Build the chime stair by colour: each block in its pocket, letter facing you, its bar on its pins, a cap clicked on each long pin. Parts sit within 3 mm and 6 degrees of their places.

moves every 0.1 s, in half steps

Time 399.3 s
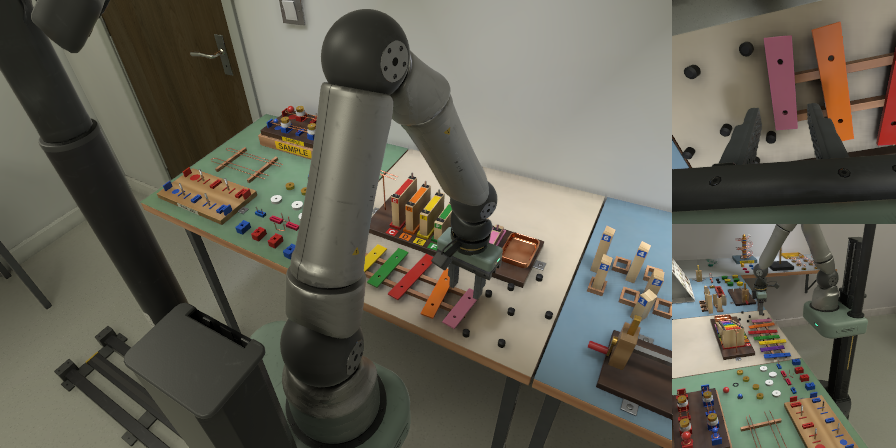C541 R539686407501600501425500566042e498550383

R495532490
hold
hold
hold
R499514502
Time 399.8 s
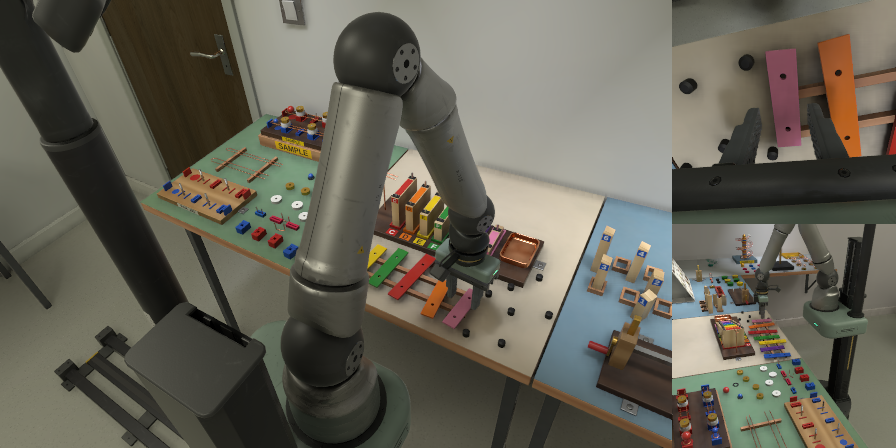C541 R538690405500600500425500566042e501552385

R499526502
R499530502
R499528502500500500493
R499518502
R500508500500500500490
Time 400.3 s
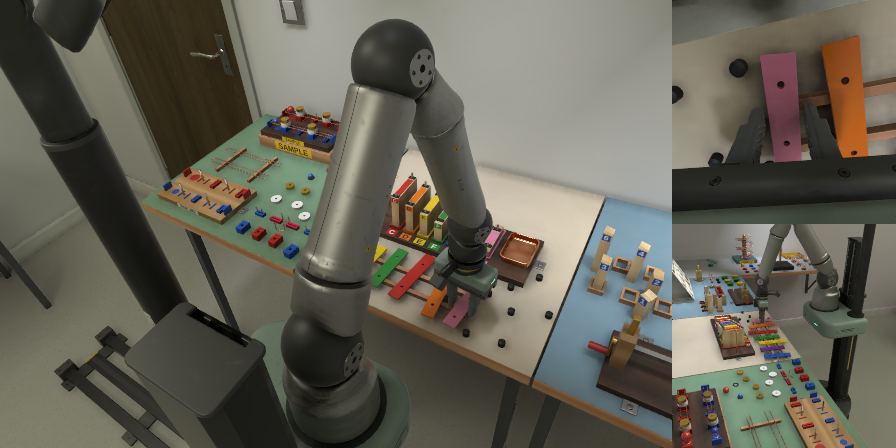C541 R538697406500600500425500566035e506556389

hold
R500498500
R499478502
R504454507500498500497
R518438530
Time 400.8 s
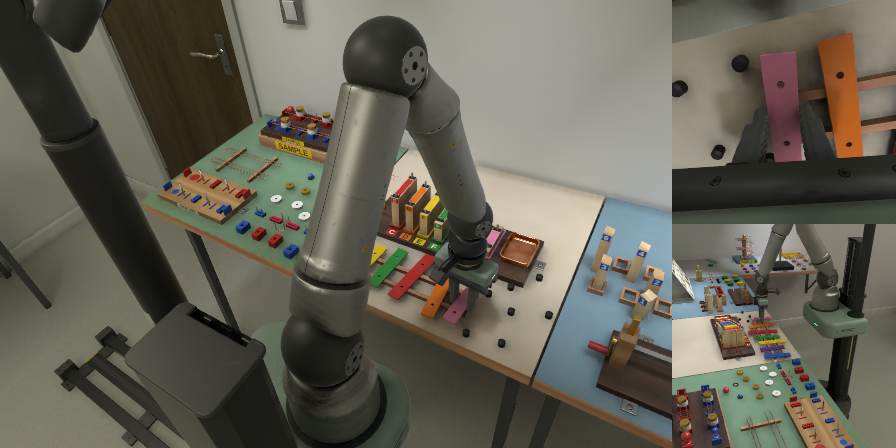C541 R538692406500600500425500566027e502553386

R535434556500496500497e468490497
R549452579500492500497e490508520
R556476592500492500497e513526541
R559492597500492500497e526536554
R558498599500492500497e531542557
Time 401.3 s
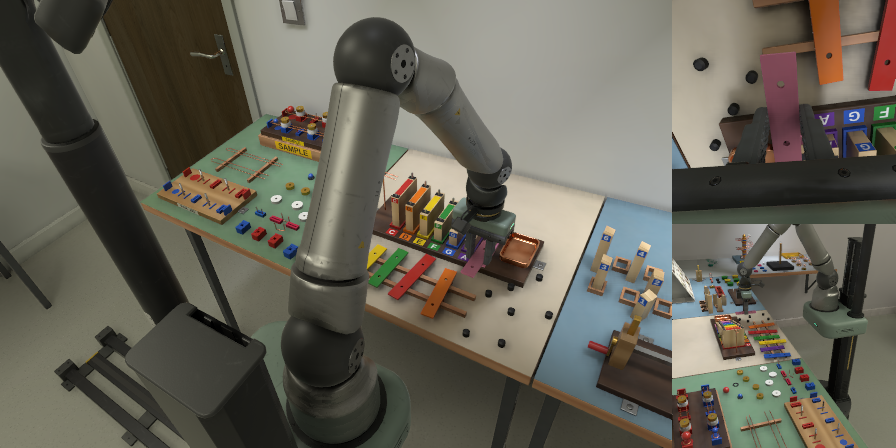C541 R552682428500600500421500561027e501556393

R559502597500494500497e532548555
R556504592502494501500e531550551
R542512569e528542540
R525520543
R511514520
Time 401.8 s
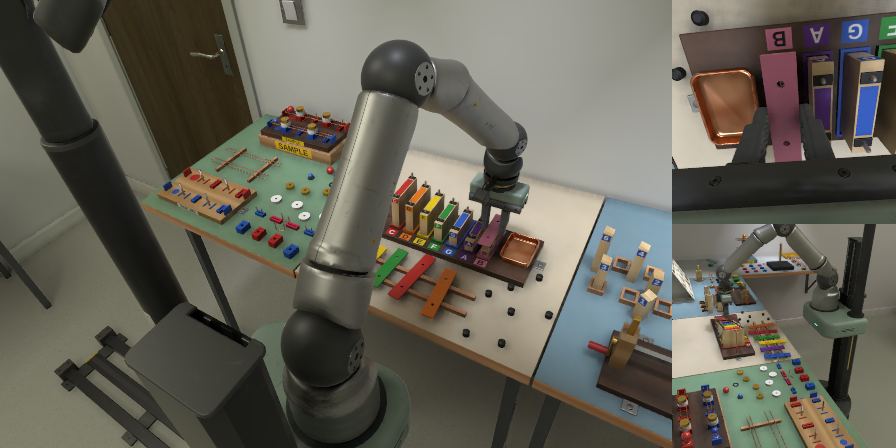C541 R564684449499600500418500558027e509568406

R503504505
hold
hold
hold
R500500500
R500502500500498500500
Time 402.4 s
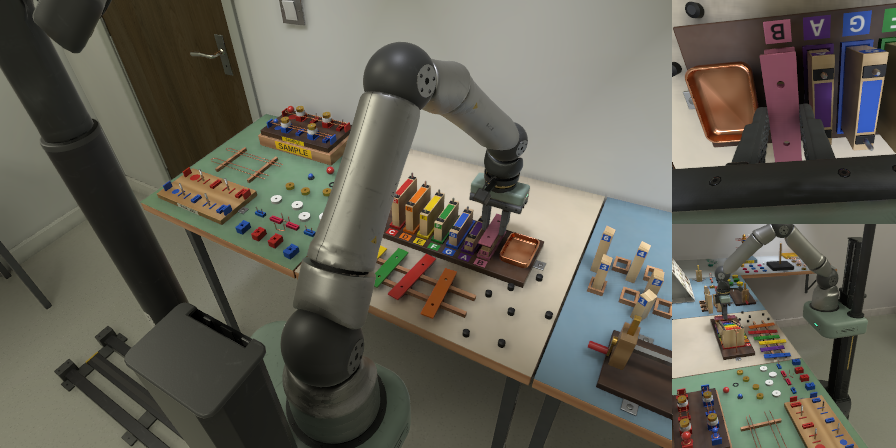C541 R564685449500600500418500558027e509569406

R500506500
R500512500
R500520500
R500520500
R502516501
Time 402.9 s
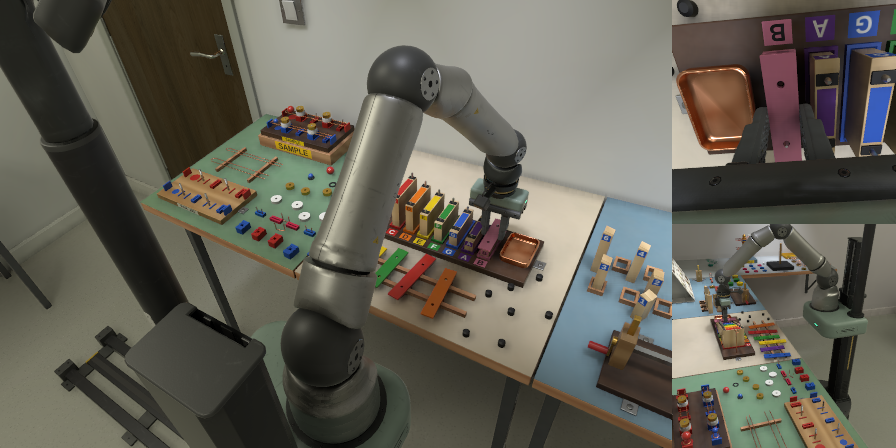C541 R564689449500600500418500557027e511571407

R502510501
hold
hold
R500500500500500500510
R500500500500500500503
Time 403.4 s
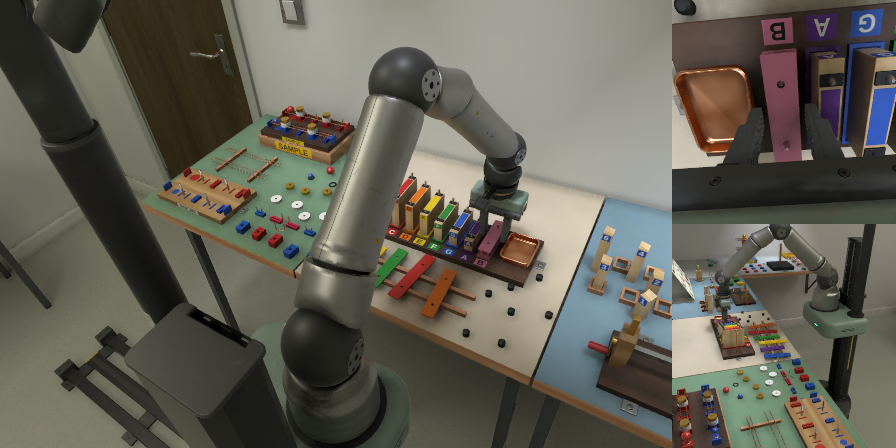C541 R565690450500600500418500557037e511571408

R500496500
R498478499
R490456499
R462440503
R429438506500502500512
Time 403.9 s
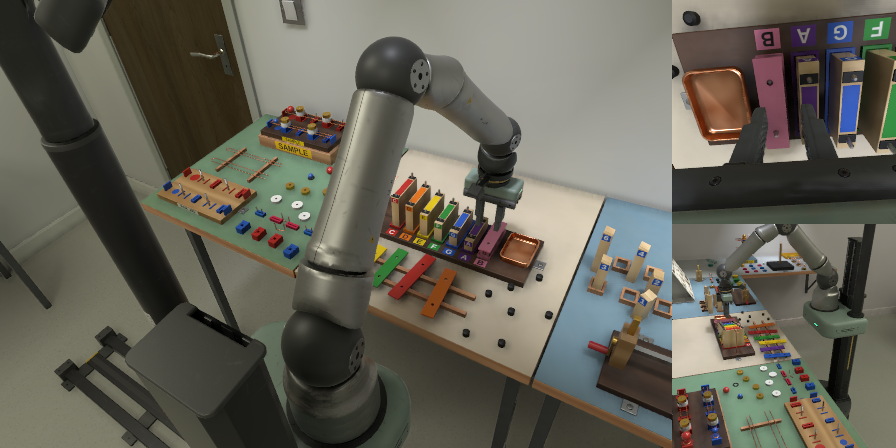C541 R559680450500600501418499557030e507566404

R403454509
R391478509498502499500
R386494510
R387498508500502500500
R387500508
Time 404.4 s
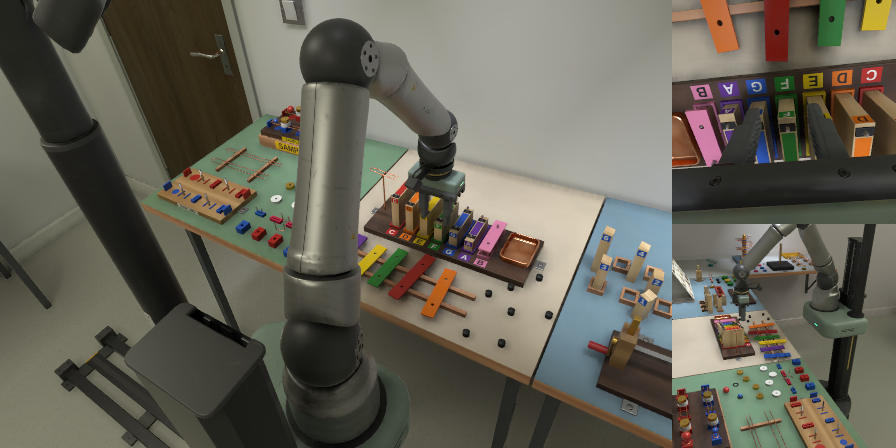C541 R529675452501600500419500559042e490556399

R386500510499502502500
R386500510499502502500
R387500508500502500500
R386506510500502500500
R388516511499502502500
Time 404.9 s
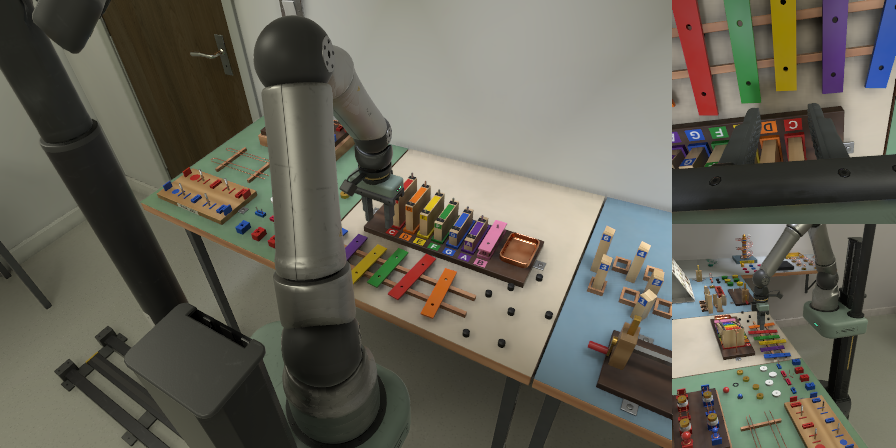C541 R497676455500600500420500561042e476553395

R400538508499502502500
R419558507500502500500e460524536
R451564504
R479554502
R496530499
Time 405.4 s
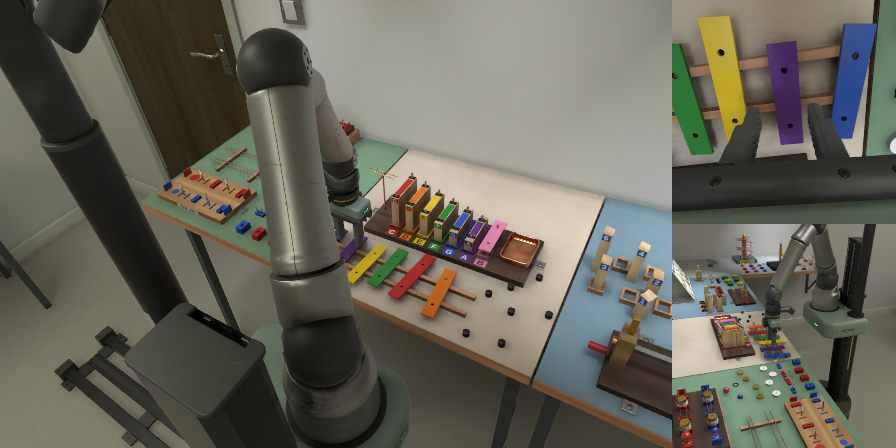C541 R482690456500600500421500561042e468558403

hold
hold
hold
R498514501500498500500
R495528503
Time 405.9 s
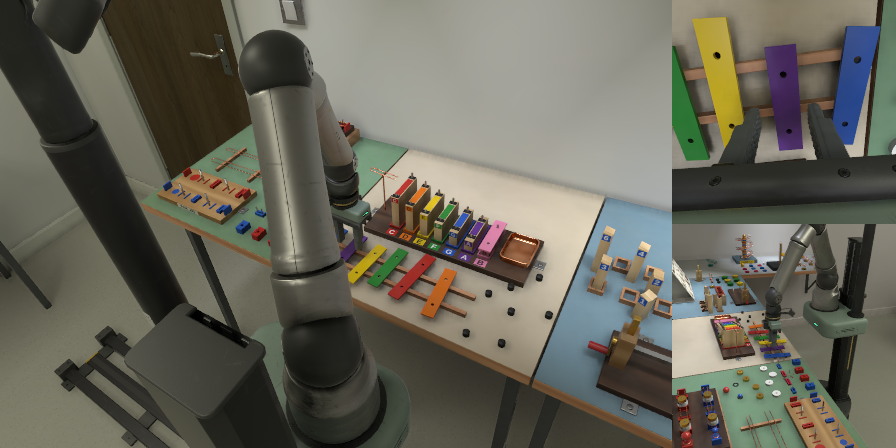C541 R482692456500600500421500561042e468559405

R497532503500498500500
R498528501500498500493
R498518499
R500508500500500500489
hold
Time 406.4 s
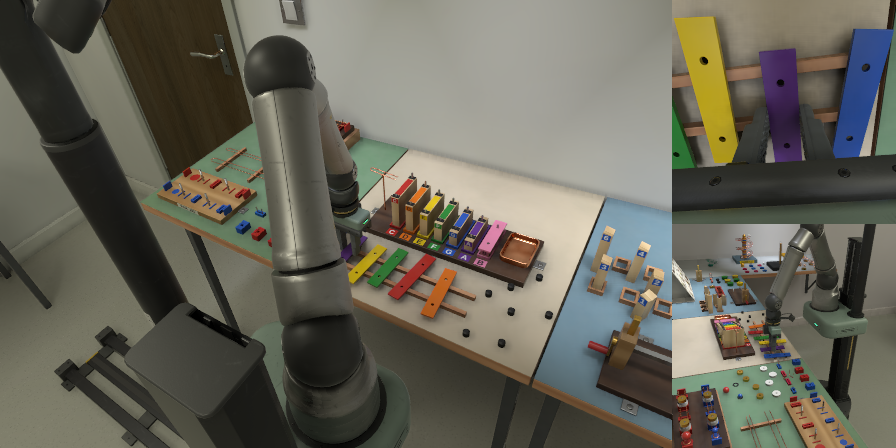C541 R481698456500600500420500560027e468563409

R500496500
R500476500
R504452499
R517424499
R535406500500498500500
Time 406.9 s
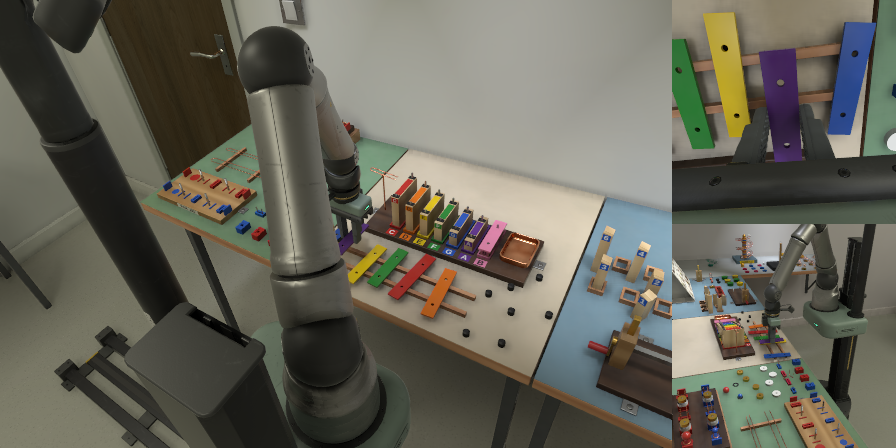C541 R484685456500600500420500560027e469557402

R561410499
R582426499
R599448498
R607464498500498500500
R613480498
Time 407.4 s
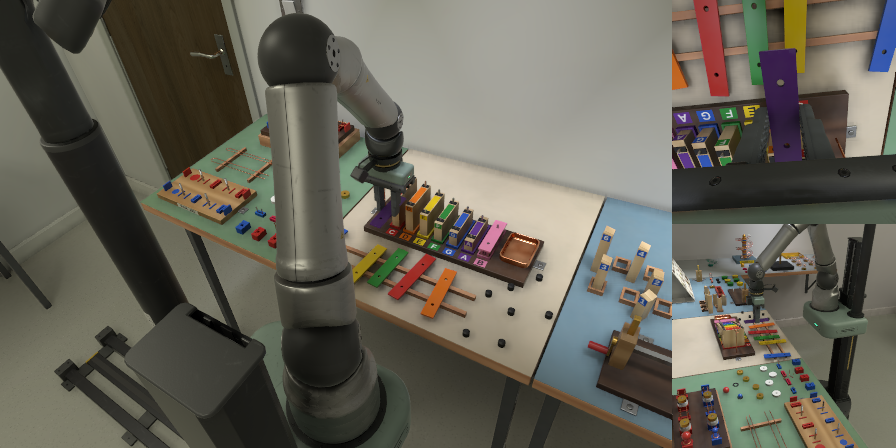C541 R509669456500600500419500559027e478552393

R616490497
R616496497500498500500
R615500499
R613506498
R611512498e549532531
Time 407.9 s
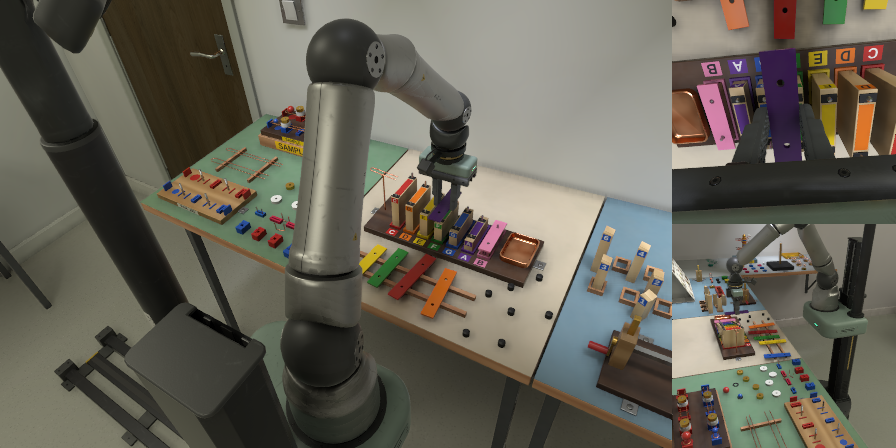C541 R541669455499600500419500558027e492557398

R603532497501498498500
R588552499
R554560500
R521552500
R504530499
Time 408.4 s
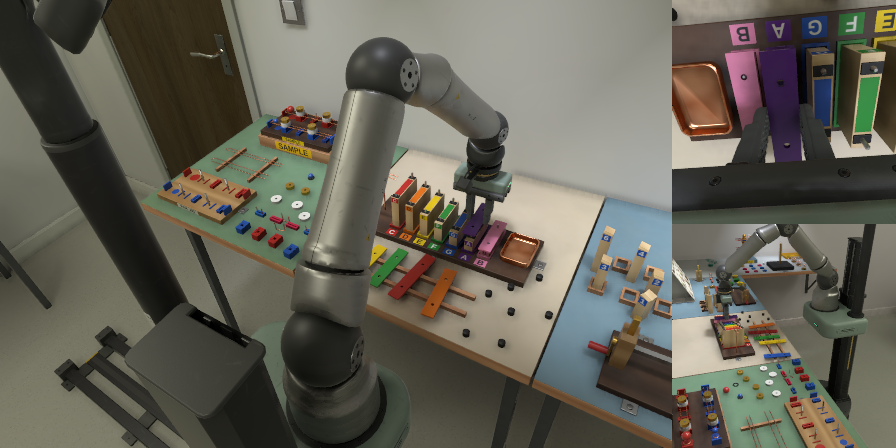C541 R557682455500600500418500557027e503567407

R500510500
hold
hold
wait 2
R500504500
R500510500
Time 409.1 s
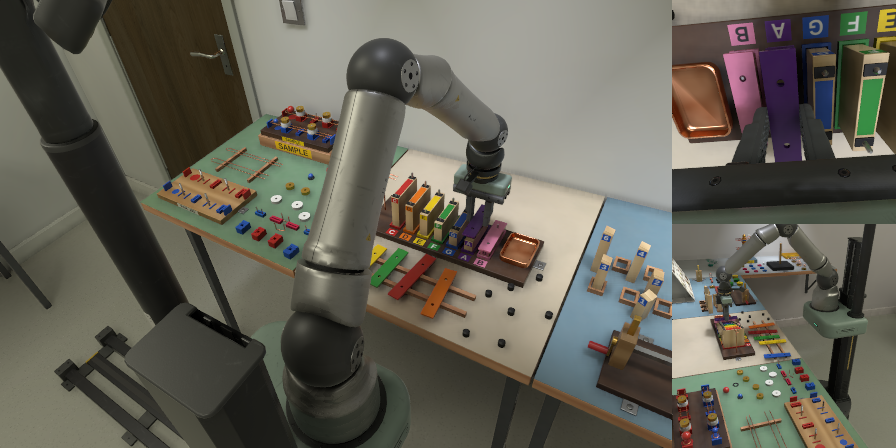C541 R557682455500600500418500557027e504567407

R500516500
R500520500
R501518498
R502514499
hold
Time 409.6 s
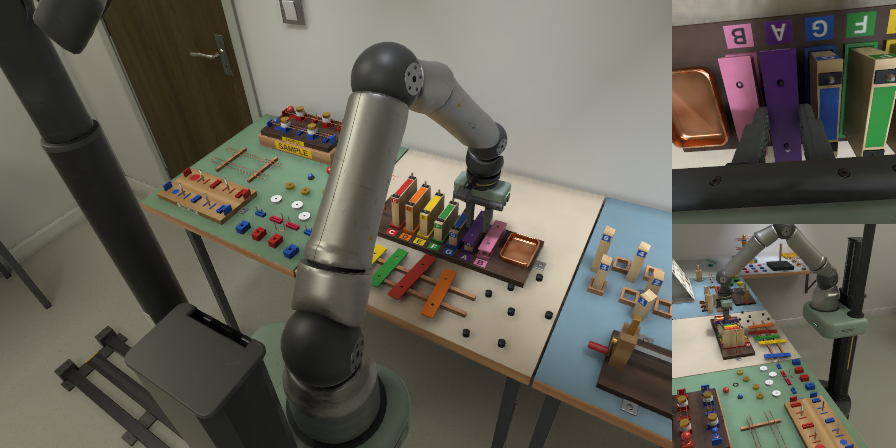C541 R557687455500600500418500557027e505569409

hold
hold
R500500500500500500510
R500500500500500500503
R498486501
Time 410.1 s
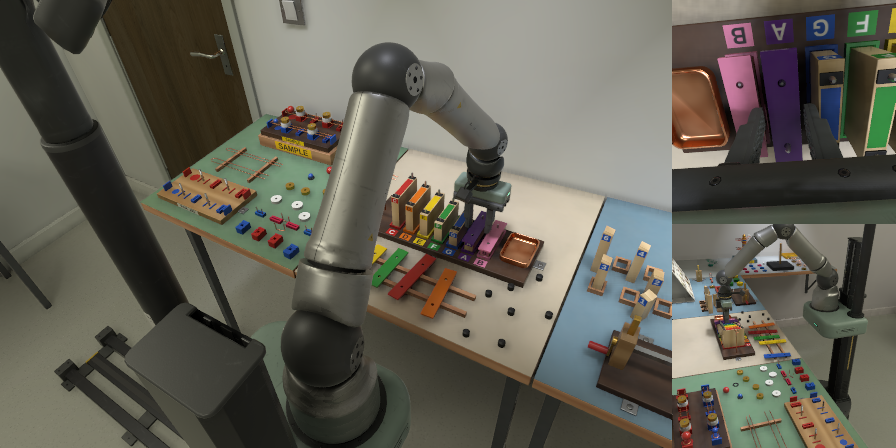C541 R557687455500600500418500557030e505570409

R494462500
R472442504
R435434508500502500500
R403446511500504500512
R386470512500506500500
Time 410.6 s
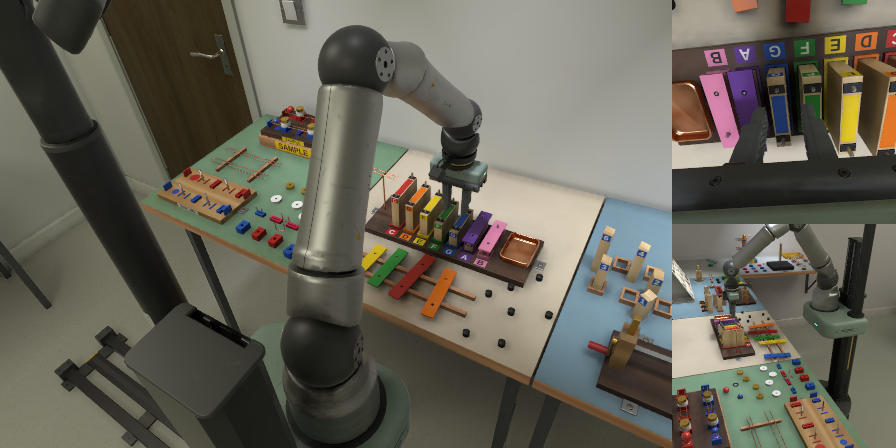C541 R541673457500600501419500559030e495560402

R381490515498506501500
R379498514498506501500
R377500513500506500500
R377500513500506500500
R377502513499506502500
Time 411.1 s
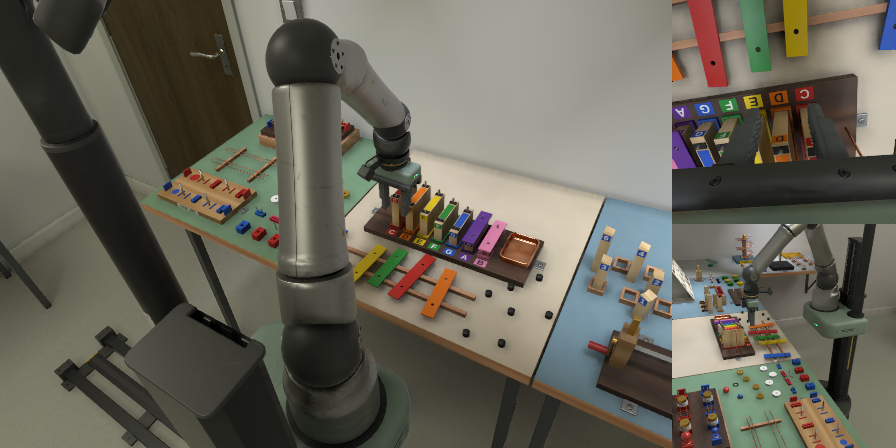C541 R507672460500600500423500564042e479555398

R376500515499506502500e443494494
R377506513500506500500
R379514514500506500500
R390534513
R403560511500504500500
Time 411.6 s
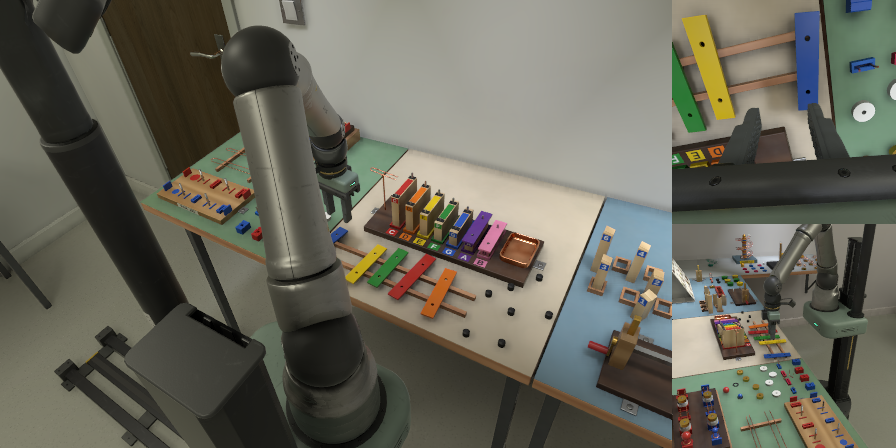C541 R475678464500600500426500568042e464556399

R431572509
R467568505
R491548502
R498522499
hold
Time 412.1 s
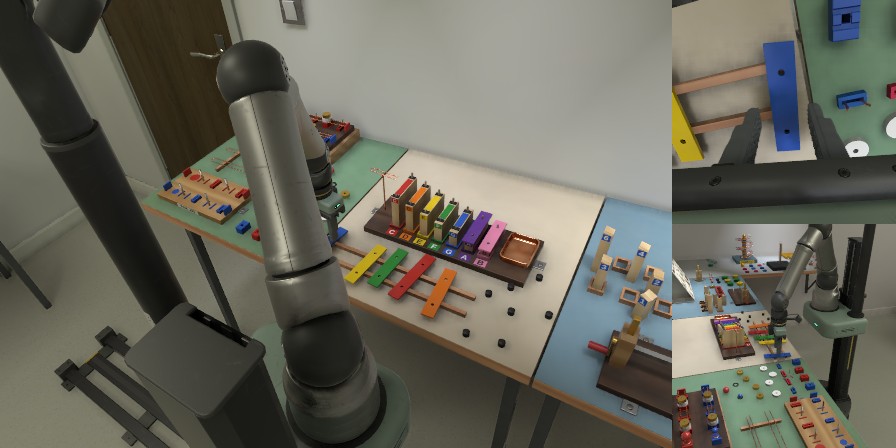C541 R467690465500600500427501568042e459562407

hold
hold
R500514500
R500528500
R500532500
R500526500499500502493
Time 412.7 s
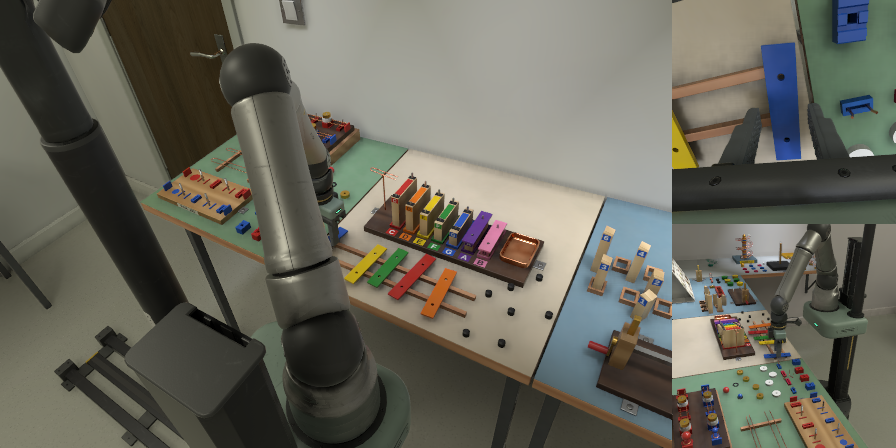C541 R468695465500600500427500568042e459565410

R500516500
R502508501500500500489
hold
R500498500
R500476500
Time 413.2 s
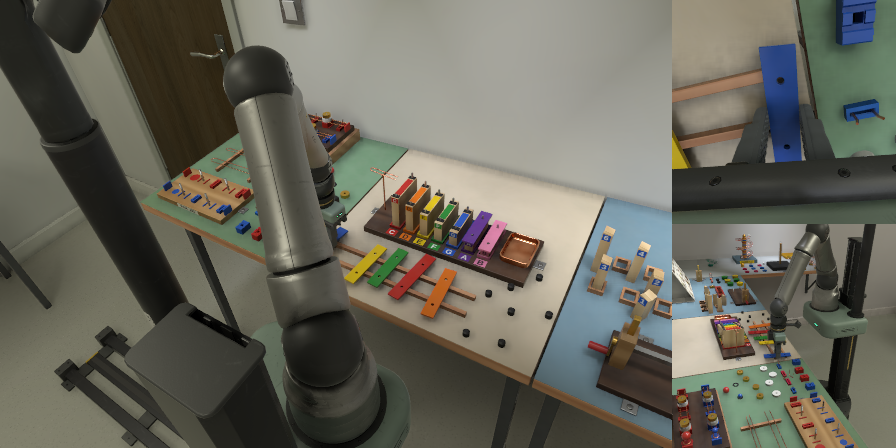C541 R468697465500600499427500568027e460566411

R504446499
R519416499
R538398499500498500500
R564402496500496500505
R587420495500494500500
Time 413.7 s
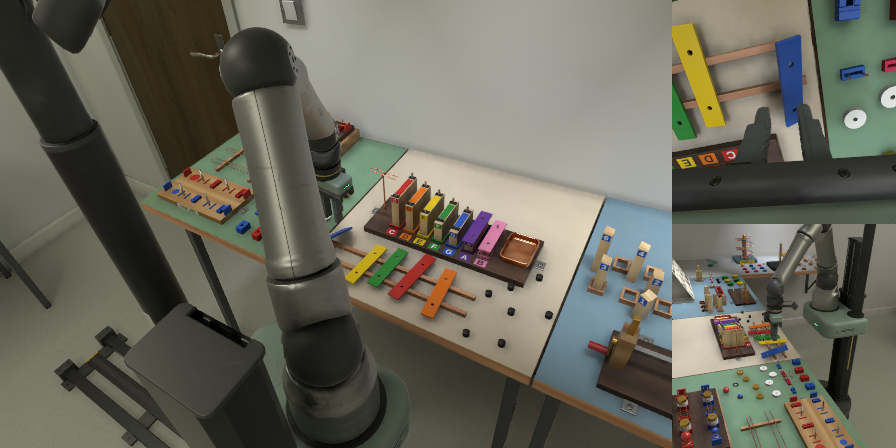C541 R476675464500600500426500567023e465555399

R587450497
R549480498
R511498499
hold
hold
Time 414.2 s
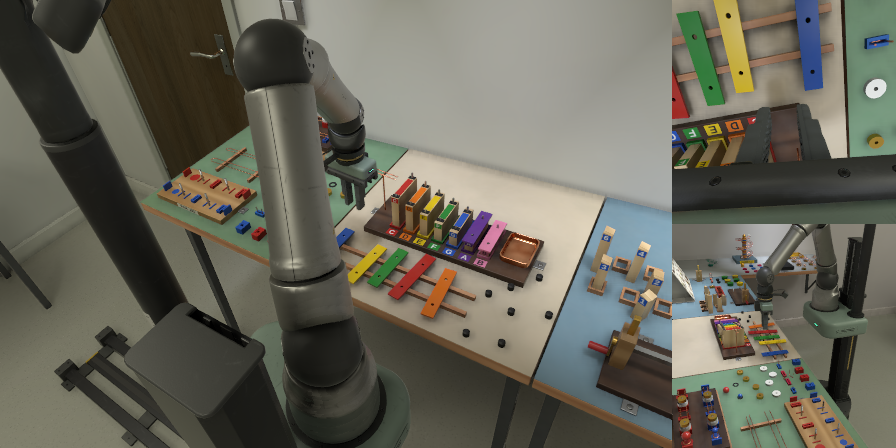C541 R487668464500600500425500566023e470553395

R482502499500500500519
R461506497500498500500
R445526494500496500500
R439552494500494500500
R451574496500492500500
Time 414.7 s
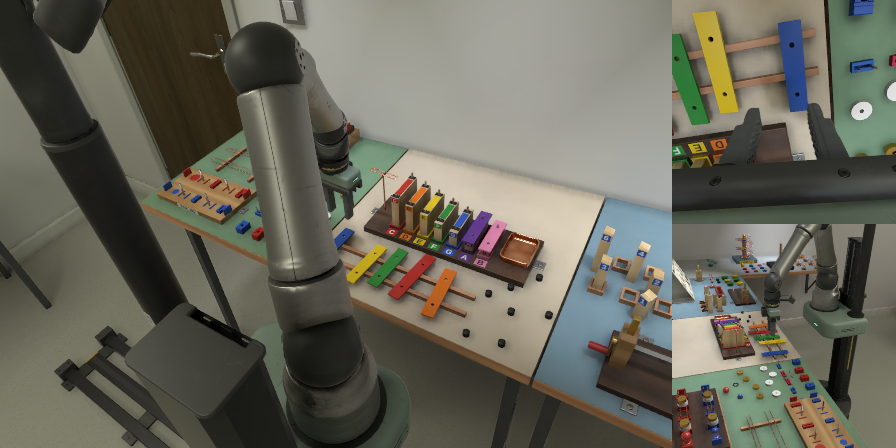C541 R477675463500600500423500563042e466555397

R471582498500492500500
R490570499
R496548499
R500524500
hold
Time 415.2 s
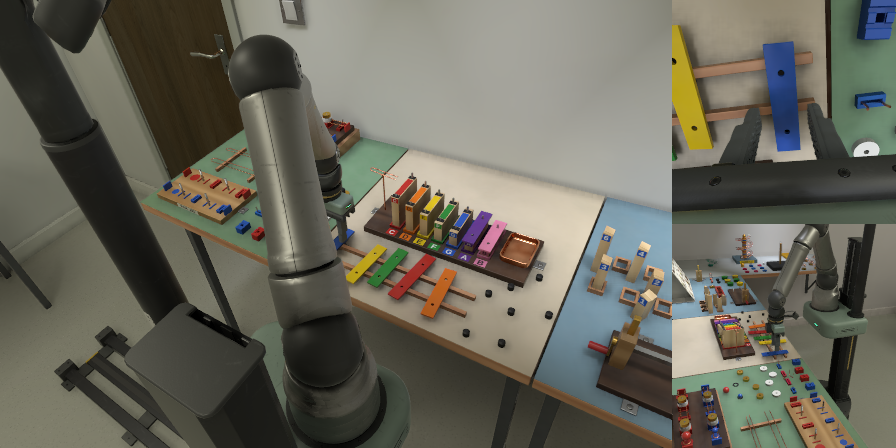C541 R473690462500600500421500561042e464561406

R500500500
hold
R500502500
R500512500500498500500
R500526500
R500532500
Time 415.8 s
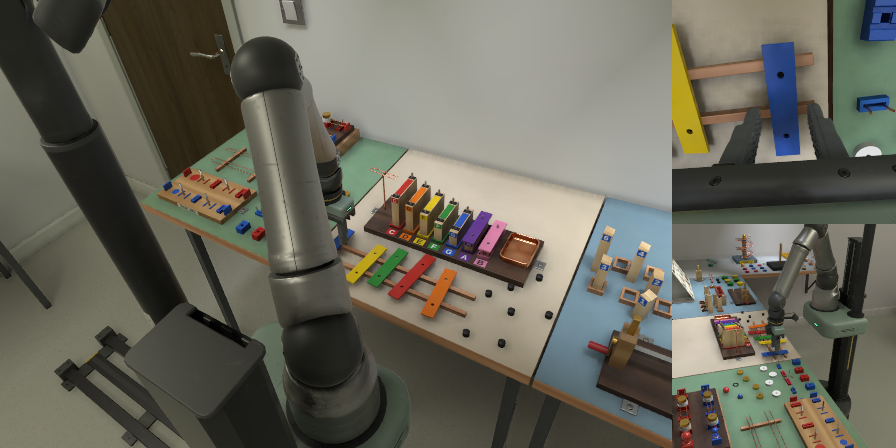C541 R473693462500600500420500560042e464563408

R500528500500500500493
R500516500
R500506500500500500487
R500502500
R500498500
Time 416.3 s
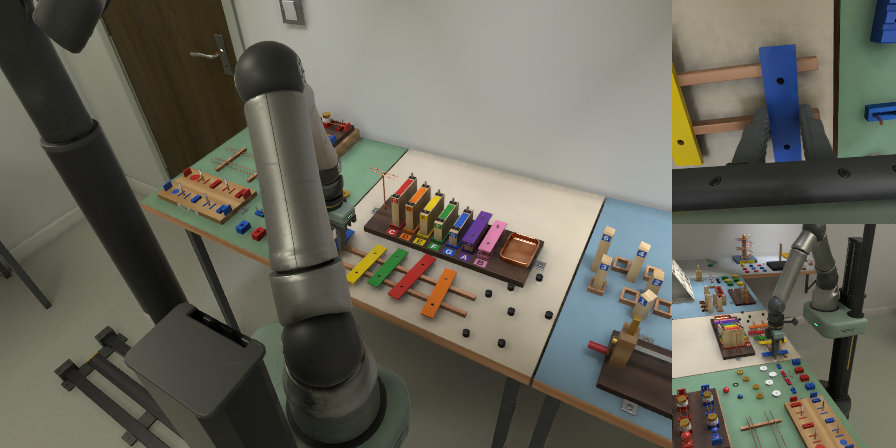C541 R473697462500600500420500560027e464565411

R500478500
R504450499
R517420499
R534402500
R557404498
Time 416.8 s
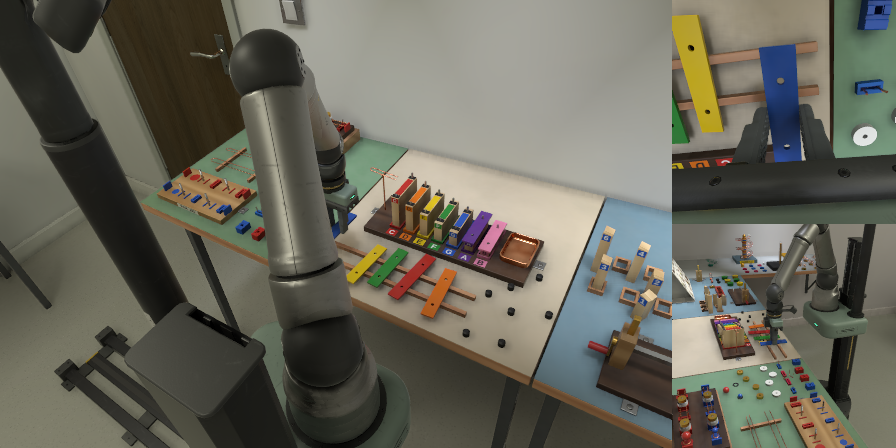C541 R476681462500600500420500560027e466557401

R578420498500498500500
R596440499
R607456497
R614472496498498499500
R616484497
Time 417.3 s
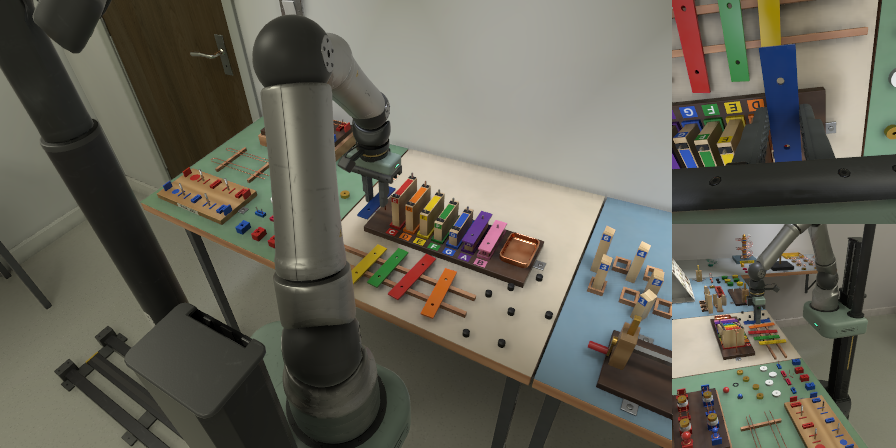C541 R503666461499600500419500559027e477553394

R618494497501498498500
R618500497e539516522
R618504497
R614510496500498500500
R606530496
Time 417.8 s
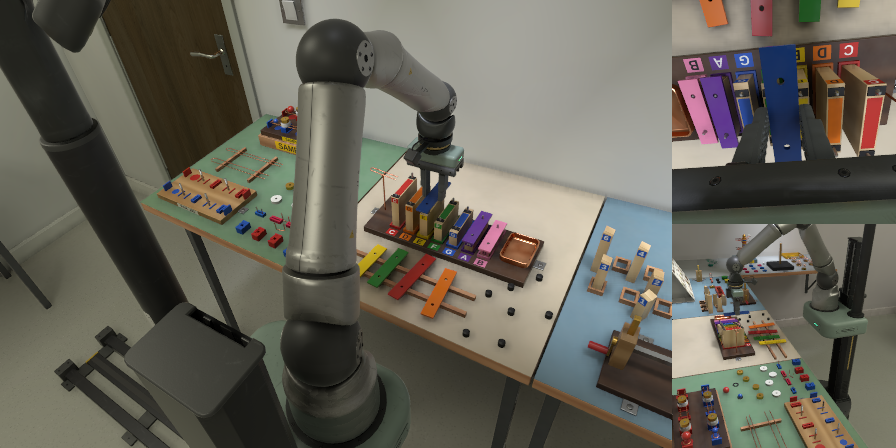C541 R535666461500600500418500557027e490558400

R590552498
R556560500
R523554499
R504532499
hold
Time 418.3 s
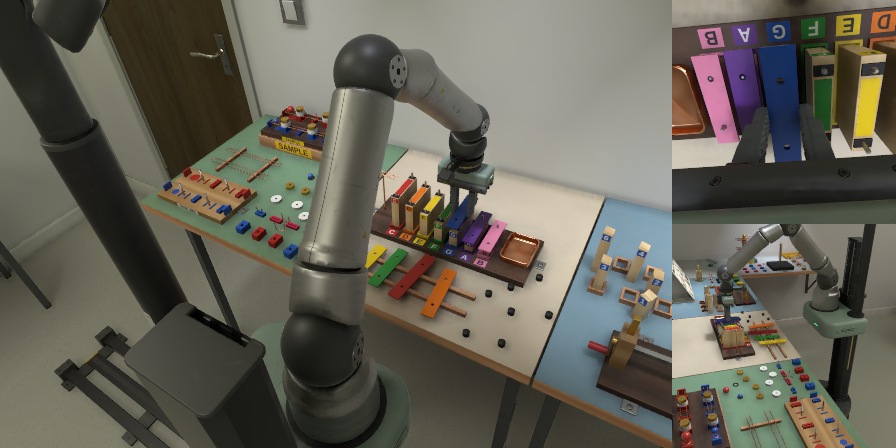C541 R549679460500600500418500557027e499566408

hold
hold
hold
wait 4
R498504499
R498508499
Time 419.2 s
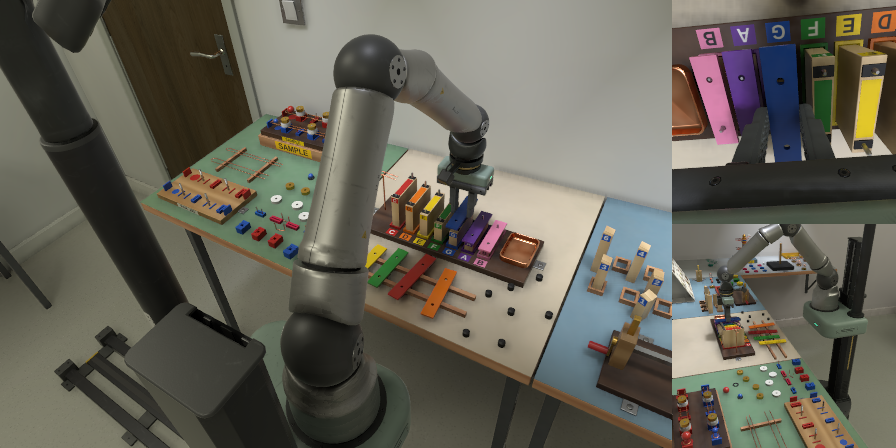C541 R548679460500600500418500557027e499566408

R500516500
R500520500
R500518500
R500512500
R502508501
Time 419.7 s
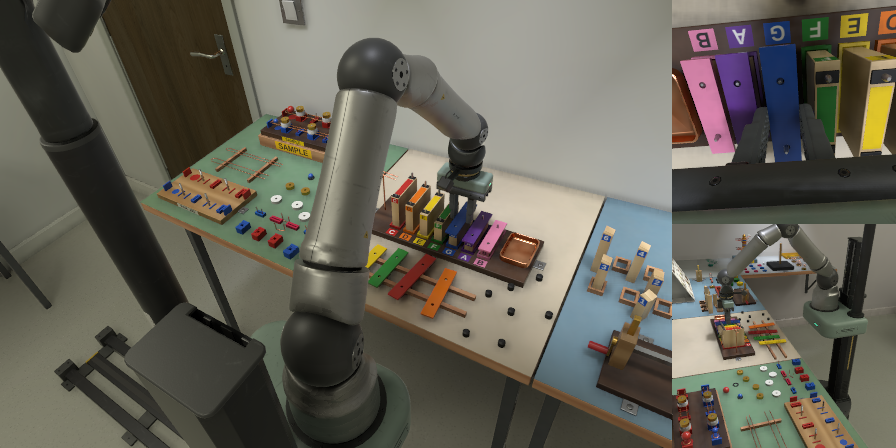C541 R548684460500600500418500557027e500567409

hold
R500500500
hold
R500500500500500500510
R500500500500500500503
R498496499
R495476496
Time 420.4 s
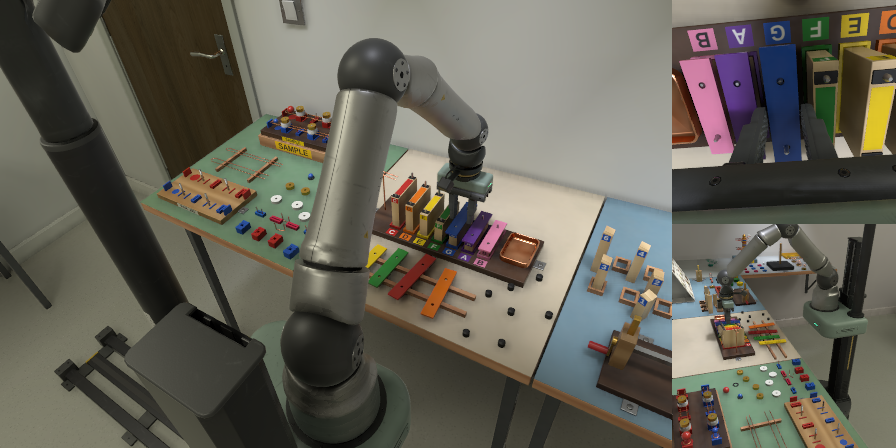C541 R548684460500600500418500557030e500568409

R484456491
R451454477500502500500
R414466460500506500512
R396480450500508500500
R395494448500508500500
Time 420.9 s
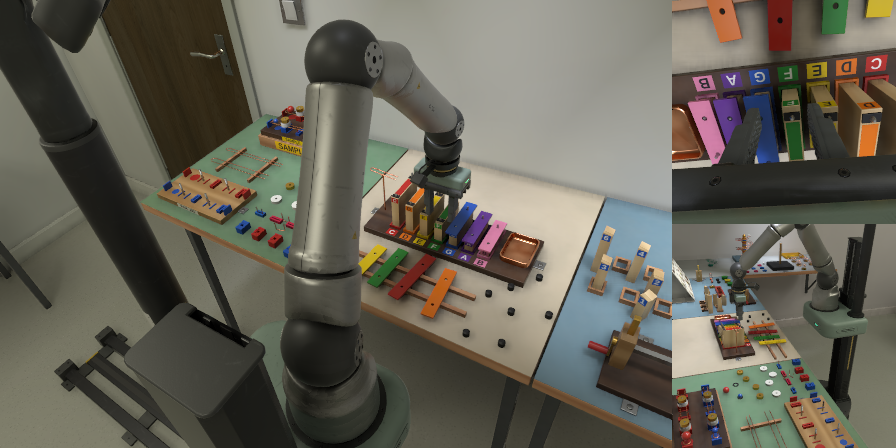C541 R532674452500600500420500560042e489556398

R392506449500508500500
R394516450500508500500
R405540455498506501500
R421562464498506501500
R452568477
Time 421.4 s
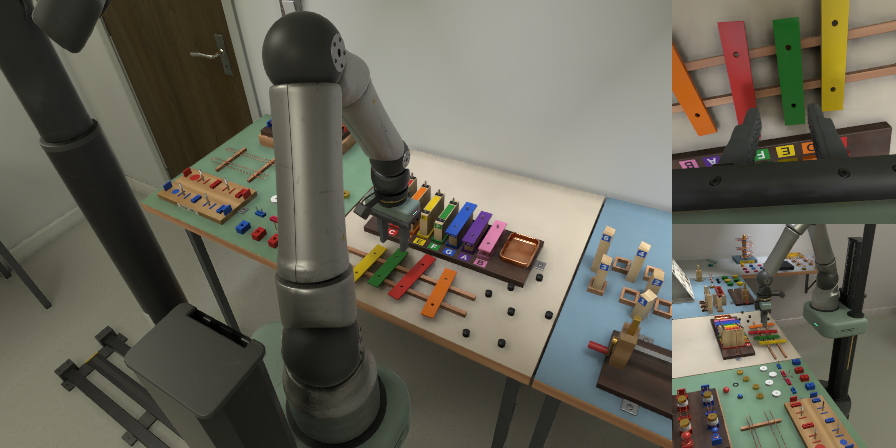C541 R505682440500600500424500566042e479551392

R480556490e497522539
R497532497
R498510499
R500500500
hold
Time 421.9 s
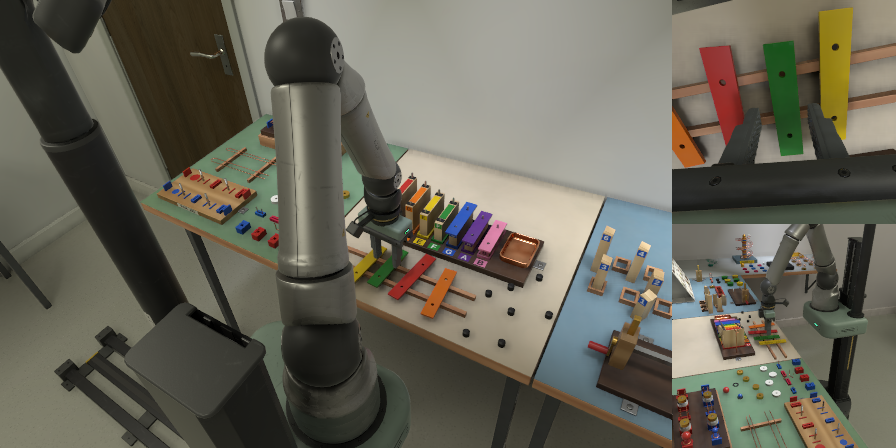C541 R503690438500600500425500566042e479554397

hold
hold
R501514502500498500500
R500528506500496500500
R500532506500496500500
R499528502502496501492
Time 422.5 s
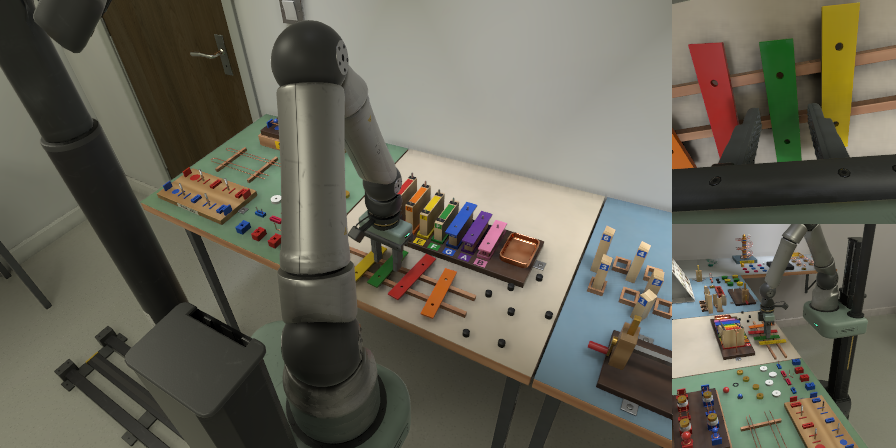C541 R503695439500600500423500564042e480557401

R500518500
R502508501500500500490
hold
R500498500
R500476500
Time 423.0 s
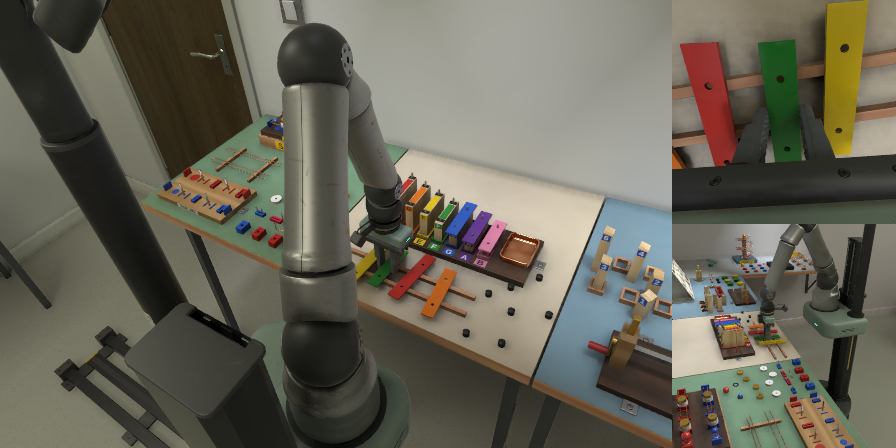C541 R503697439500600500423500564028e481558403

R503448503500500500496
R517422513500498500500
R536408525500496500500
R559416540500496500500
R578436553500496500500
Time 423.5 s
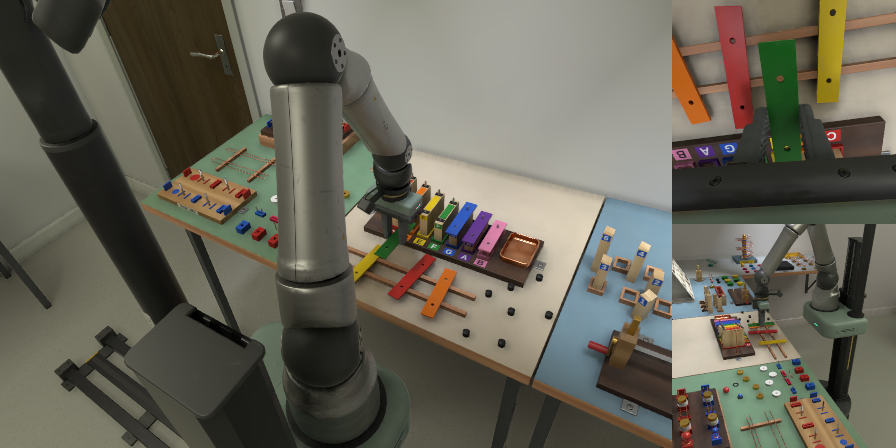C541 R510677445500600501421500562027e480551392

R590460562498494499500
R593476565500494500500
R595490566500496500500
R592502563501496498500
R567520547
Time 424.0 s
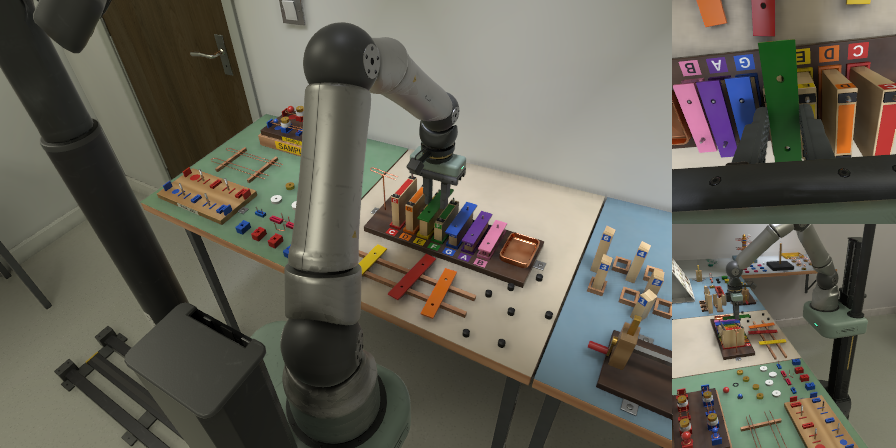C541 R536671462500600499418500558027e491560403

R538532526
R516524511502500501500
hold
hold
hold
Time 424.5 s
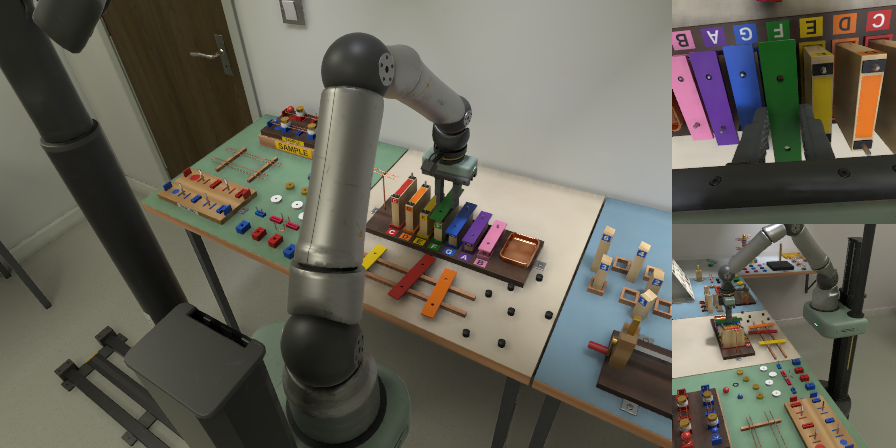C541 R541676466500600500418500558027e495565408

R500504500
R501508498
R499516498
R499520498
R500518500
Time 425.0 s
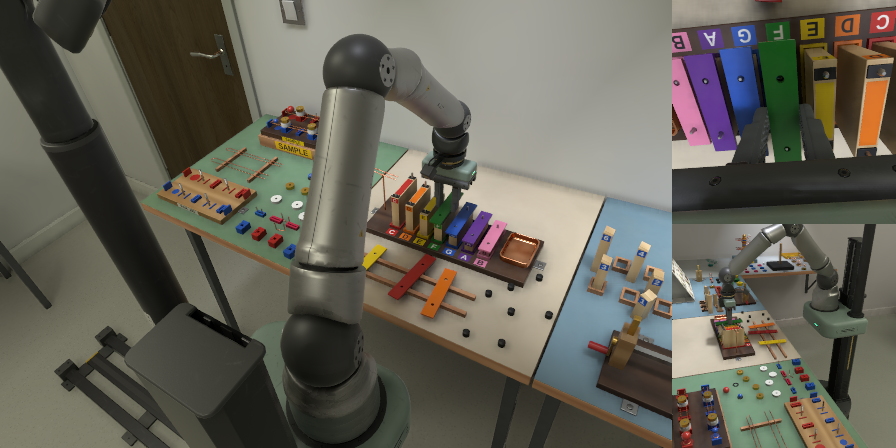C541 R541679465500600500418500558027e496566409

R502514501
hold
R500502500
hold
hold
R500500500500498500510
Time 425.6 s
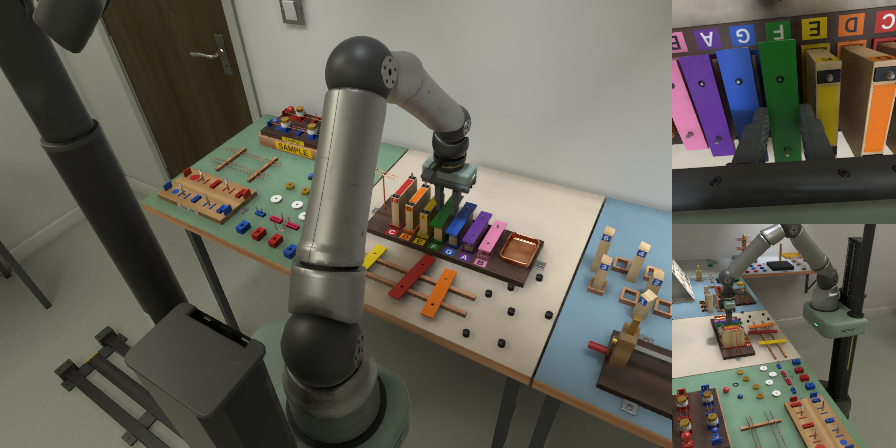C541 R541681465500600500418500558027e496567410

R500500500500498500503
R500496500
R500478500
R493458496e480480484
R461454482500502500500
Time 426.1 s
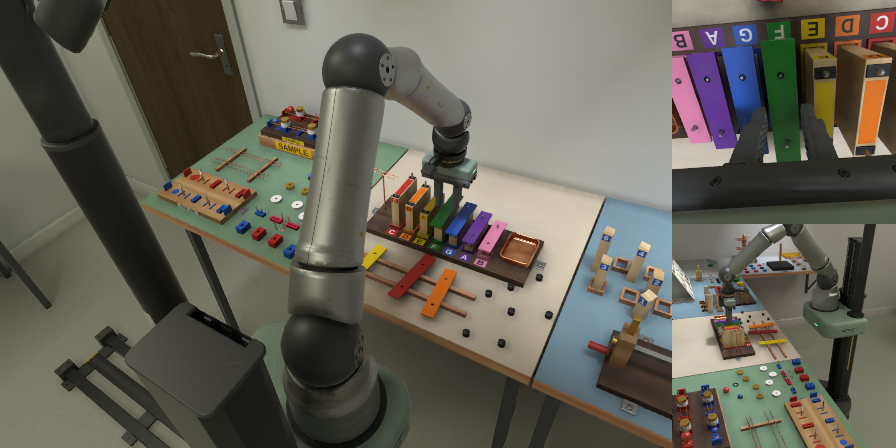C541 R541676465500600500418500557030e494564408

R424464469500504500512
R406480459500504500500
R400494458498504499500
R396502457498504499500
R396504457500506500500
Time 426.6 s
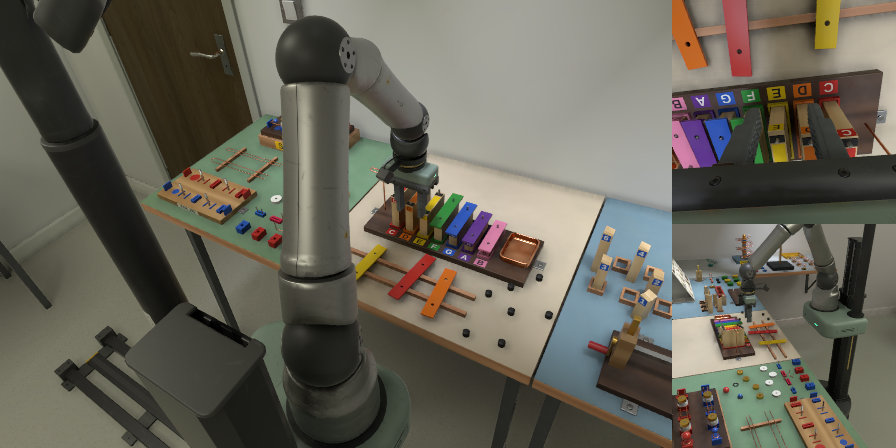C541 R516671455500600500420500560042e481553395

R399516455500506500500
R404532459499506502500
R419554465
R439572473499504502500
R465570485
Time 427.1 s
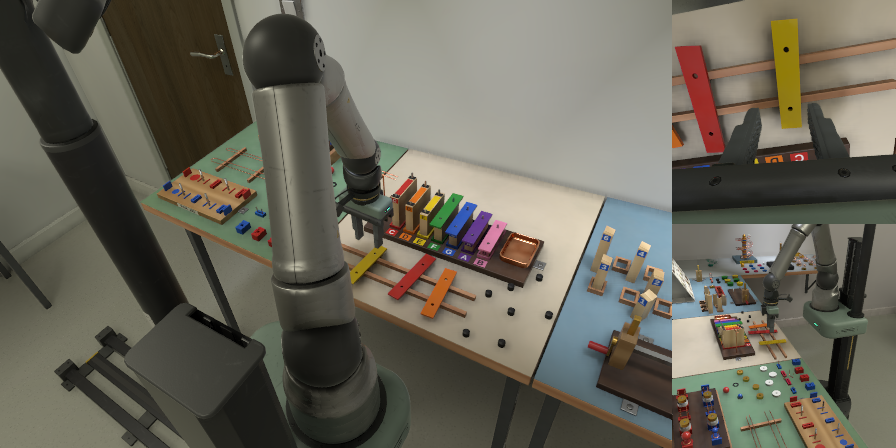C541 R492683444500600500423500564042e473552393

R487554494
R498530499500500500500
hold
R498500499
hold
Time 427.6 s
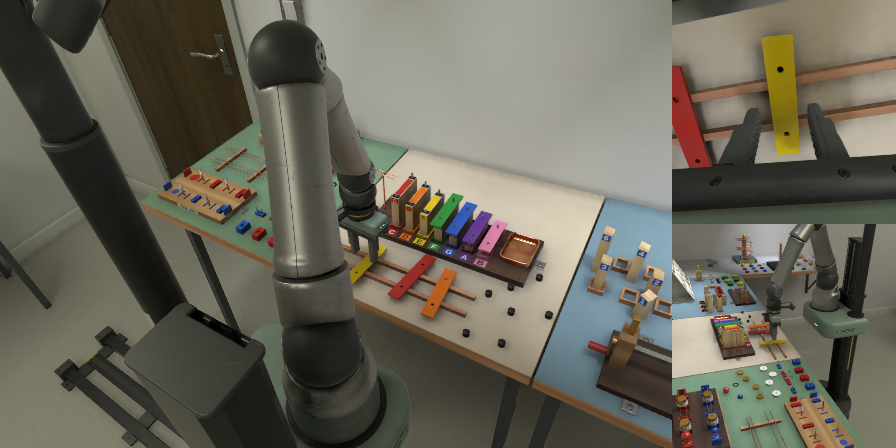C541 R490690444500600500423500564042e473555399

R500502500
R502514501
R501526502
R499530502
R500528500500500500493
